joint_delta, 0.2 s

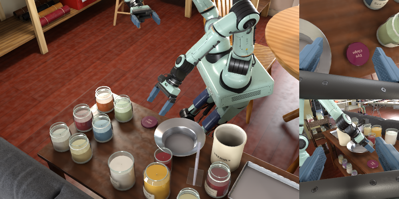R joints 20 15 18 97 57 92 57, 319 -67 350, -21 98 -7, 97 22 8, 94. L joints 58 -2 53 135 72 -21 106, 353 288 135, 60 21 -77, 32 -95 -1, 94. Torso joints 273. Camera 546 1302 1090, -12 -74 -66, -98 18 -3

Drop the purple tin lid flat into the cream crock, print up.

L421690523478414289567500
